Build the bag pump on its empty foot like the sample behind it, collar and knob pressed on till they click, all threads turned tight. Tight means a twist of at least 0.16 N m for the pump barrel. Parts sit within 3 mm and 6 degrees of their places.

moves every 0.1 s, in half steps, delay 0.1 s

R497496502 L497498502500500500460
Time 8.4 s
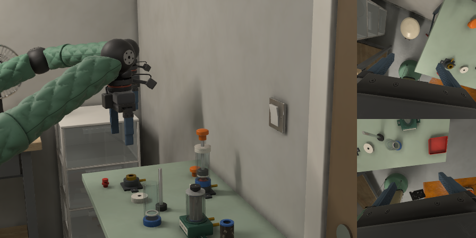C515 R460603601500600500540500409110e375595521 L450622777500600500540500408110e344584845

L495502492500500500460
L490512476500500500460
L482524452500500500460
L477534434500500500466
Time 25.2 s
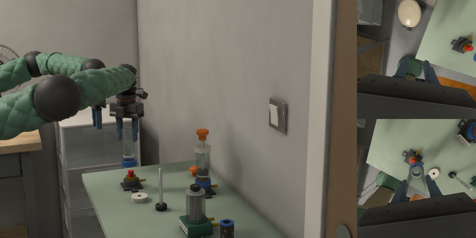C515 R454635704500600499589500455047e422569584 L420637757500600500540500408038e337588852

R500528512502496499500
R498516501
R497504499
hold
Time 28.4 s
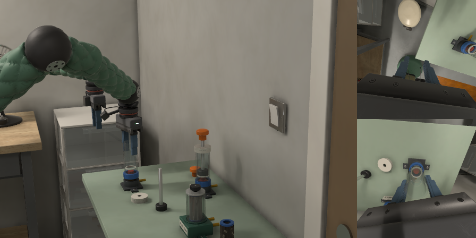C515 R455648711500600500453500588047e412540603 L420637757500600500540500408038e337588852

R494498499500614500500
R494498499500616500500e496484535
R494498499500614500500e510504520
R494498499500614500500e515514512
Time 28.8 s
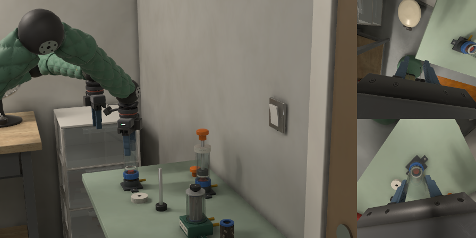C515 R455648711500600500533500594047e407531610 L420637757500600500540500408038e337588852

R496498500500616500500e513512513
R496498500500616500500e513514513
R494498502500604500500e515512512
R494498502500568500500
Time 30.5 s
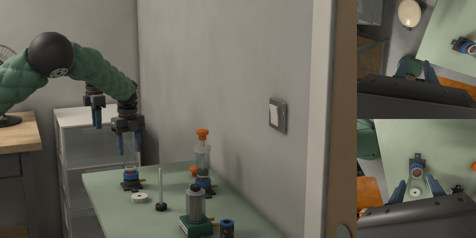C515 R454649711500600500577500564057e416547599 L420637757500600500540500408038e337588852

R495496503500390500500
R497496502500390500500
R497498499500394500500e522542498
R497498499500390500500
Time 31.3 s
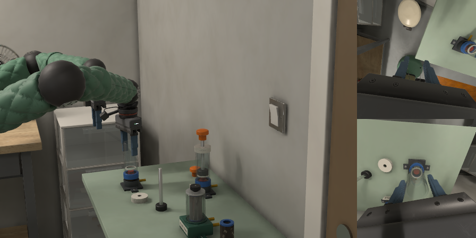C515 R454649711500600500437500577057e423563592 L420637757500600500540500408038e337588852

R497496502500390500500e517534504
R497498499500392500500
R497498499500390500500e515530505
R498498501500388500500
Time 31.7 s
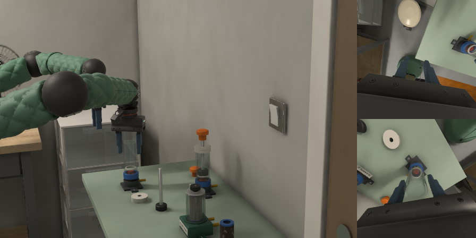C515 R454649711500600500400500509057e425569590 L420637757500600500540500408038e337588852

R497496502500392500500e514528508
R496498500500392500500
R498496501500390500500e513526509
R498498501500390500500
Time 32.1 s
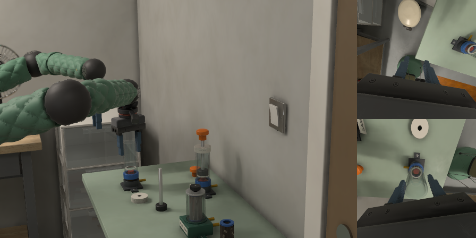C515 R454649711500600500424500435057e426574588 L420637757500600500540500408038e337588852

R497496502500410500460
R496498500500450500460
R497496499499502498460e505500516
R497496499499560498490e502488518
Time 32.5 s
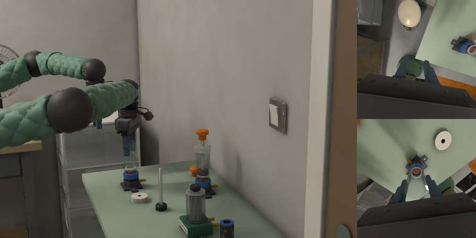C515 R454649711500600500475500403047e427578588 L420637757500600500540500408038e337588852

R497496499500598500490
R497496499500614500490e500480519
R497496499499614498500
R496496498500616500500e498478520
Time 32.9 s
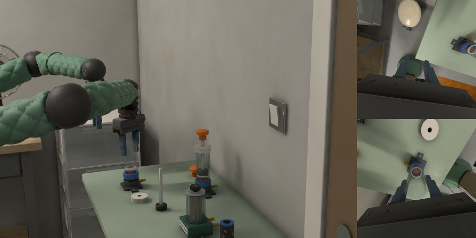C515 R454649711500600500427500432047e426575588 L420637757500600500540500408038e337588852

R496496498500616500500
R496496498498616501500e498478520
R494496499498618501500
R494496499500614500500e498476523
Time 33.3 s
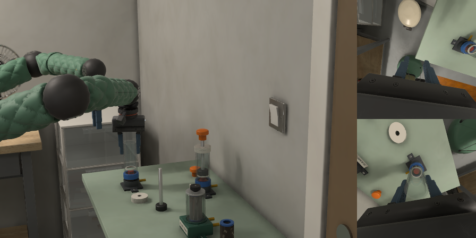C515 R455649711500600500400500508047e425569590 L420637757500600500540500408038e337588852

R494496499500614500500
R494496499500616500500e498474523
R494496499500616500500
R493496500500616500500e495472527
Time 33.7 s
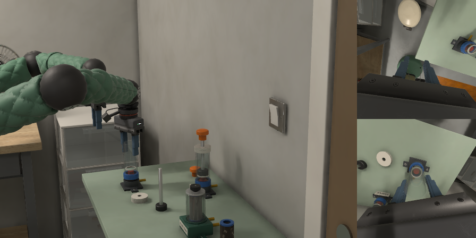C515 R455649711500600500438500578047e423563592 L420637757500600500540500408038e337588852

R493496500500616500500
R493496500500614500500e494470528
R493496500500616500500
R493496500500614500500e491466531
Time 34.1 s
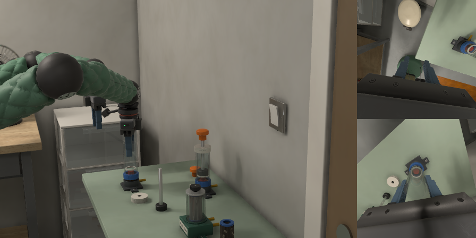C515 R455649711500600500505500600047e420556594 L420637757500600500540500408038e337588852

R493496500500618500500
R494496502500616500500e487460536
R494496502500616500500
R494496502500616500500
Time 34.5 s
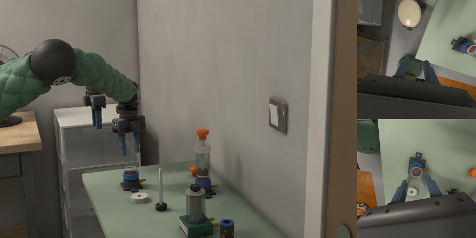C515 R455649711500600500582500557047e416548598 L420637757500600500540500408038e337588852

R494496502500594500500
R494496502500552500500
hold
hold
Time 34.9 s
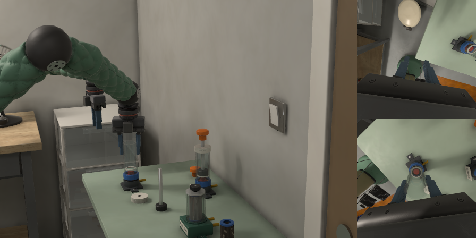C515 R454649711500600500600500498047e413541603 L420637757500600500540500408038e337588852

R494496502500502500510
hold
hold
R498496501
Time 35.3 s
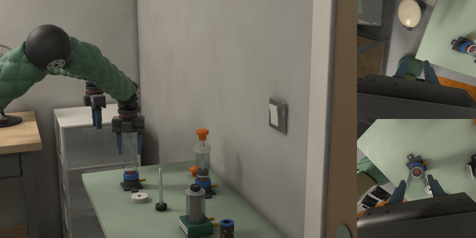C515 R454649711500600500600500497057e413540603 L420637757500600500540500408038e337588852

R500498500500494500500
R498498501500458500500e532552487
R497498499500418500500
R499498498500394500500
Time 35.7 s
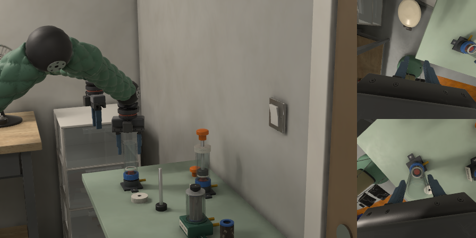C515 R454649711500600500600500508057e414543601 L420637757500600500540500408038e337588852

R499496498500390500500
R496496500500388500500
R497498502500386500500e525546494
R497498502500386500500
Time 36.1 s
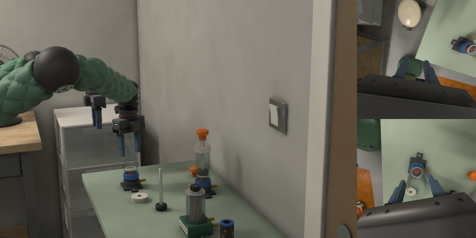C515 R454649710500600500572501569057e419555595 L420637757500600500540500408038e337588852

R498496501500386500500e521540499
R498498501500386500500
R498496501500388500500e519536500
R496498500500386500500
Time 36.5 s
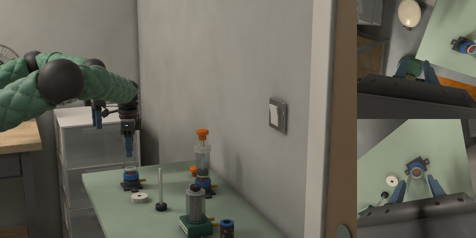C515 R454649711500600500489500599057e422562592 L420637757500600500540500408038e337588852

R496496500500386500500e515534502
R496498500500390500500
R498496501500388500500e515532505
R498496501500386500500
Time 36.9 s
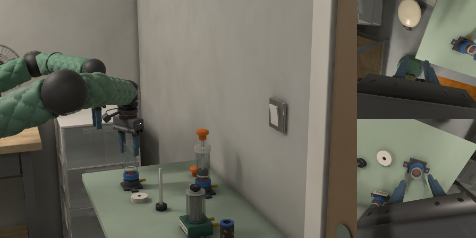C515 R454649711500600500420500560057e424568590 L420637757500600500540500408038e337588852

R497496502500386500500e515530505
R496498500500386500500
R497496502500388500500e513528506
R498498501500390500500
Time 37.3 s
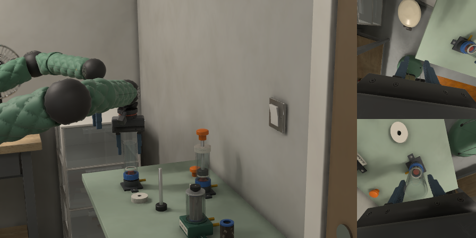C515 R454649711500600500402500482057e426574589 L420637757500600500540500408038e337588852

R498496501500386500500e513526509
R497498499500386500500
R497498502500392500460e511522510
R497498502500426500460
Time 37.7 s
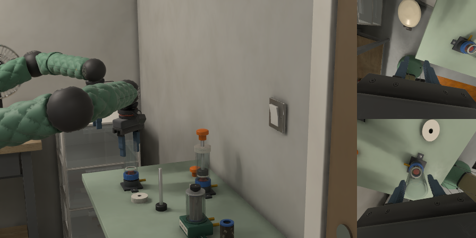C515 R454649711500600500445500417057e427578588 L420637757500600500540500408038e337588852

R497496502498470501460
R497496499500532500460
R497496499500582500490e501490513
R497496499500608500490
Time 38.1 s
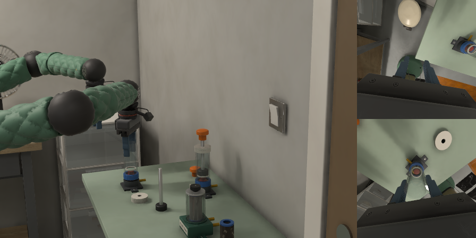C515 R454649711500600500466500406048e428580588 L420637757500600500540500408038e337588852

R497496499500616500490e501482516
R497496499500618500500
R496496498500616500500e500480519
R496496498500616500500
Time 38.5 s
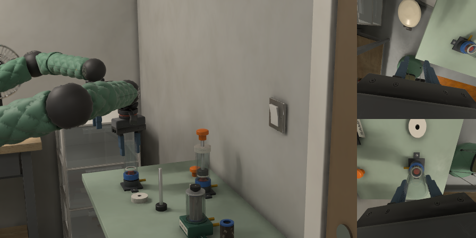C515 R454649711500600500409500458048e427575588 L420637757500600500540500408038e337588852

R494496499500616500500e499480517
R494496499500616500500
R494496499500616500500e498478520
R494496499500616500500
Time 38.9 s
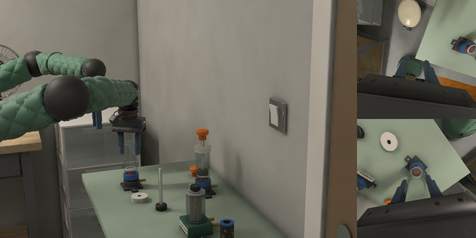C515 R455650711500600500407500538048e425570590 L420637757500600500540500408038e337588852

R494496499500614500500e497476521
R494496499500616500500
R493496500500614500500e496474519
R493496500500612500500
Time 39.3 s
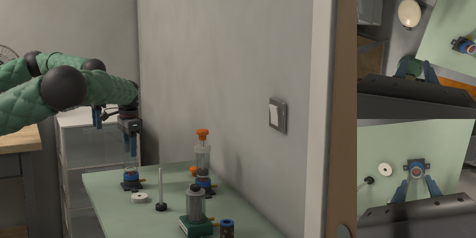C515 R455650711500600500466500594048e423564591 L420637757500600500540500408038e337588852

R493496500500616500500e494470525
R493496500500616500500
R493496500500616500500e494468528
R494496502500614500500
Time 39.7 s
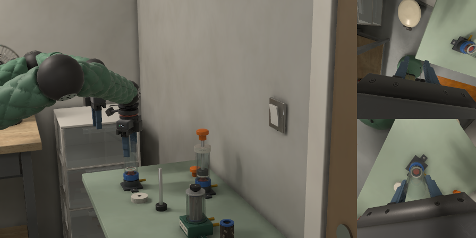C515 R455650711500600500544500590048e421557594 L420637757500600500540500408038e337588852

R494496502500616500500e491466531
R494496502500614500500
R494496502500608500500
R494496502500572500500
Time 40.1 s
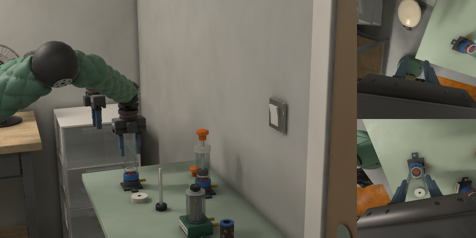C515 R455650711500600500596500528048e417549598 L420637757500600500540500408038e337588852

R494496502500532500500
hold
hold
R494496502500500500510
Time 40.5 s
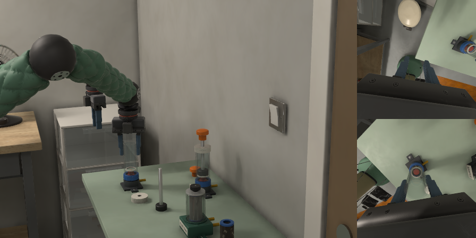C515 R454650711500600500600500497048e416546599 L420637757500600500540500408038e337588852

hold
hold
R497496502
R498496501500496500500
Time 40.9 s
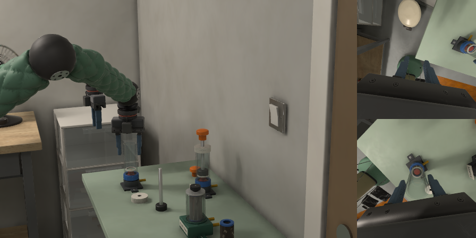C515 R454650711500600500600500497058e416546599 L420637757500600500540500408038e337588852

R498498501500460500500e514518508
R498498501500416500500
R497498499499392498500
R499498498500386500500
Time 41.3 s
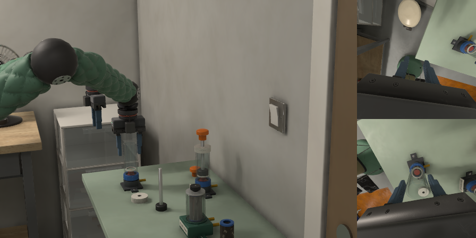C515 R454650711500600500594500535058e417549598 L420637757500600500540500408038e337588852

R497498499500386500500e525546494
R498496501500384500500
R497496502500384500500e521540499
R496498500500388500500
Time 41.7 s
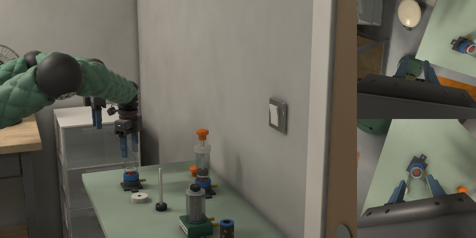C515 R454650711500600500537500593058e421558594 L420637757500600500540500408038e337588852

R498496501500388500500e519538500
R497496499500386500500
R498496501500384500500e518536503
R496498500500384500500
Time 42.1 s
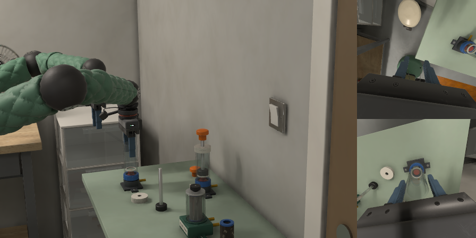C515 R454650711500600500457500590058e423565591 L420637757500600500540500408038e337588852

R497496502500386500500e515532505
R498498501500386500500
R498496501500386500500e514530503
R496498500500386500500
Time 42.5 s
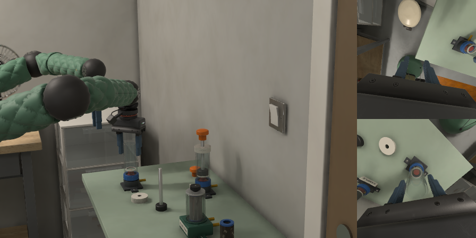C515 R454650711500600500404500529058e425571590 L420637757500600500540500408038e337588852

R496498500500388500500e513528506
R497498502500386500500
R498496501500386500500e513526509
R498498501500388500500
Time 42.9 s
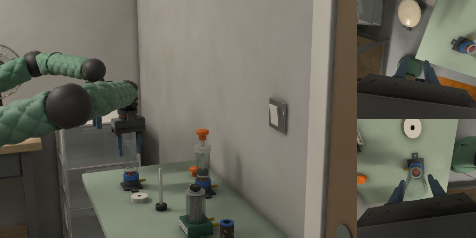C515 R454650711500600500414500449058e427576588 L420637757500600500540500408038e337588852

R498496501500386500500e511526507
R497496502500390500460
R496496500500424500460
R496498500500472500460
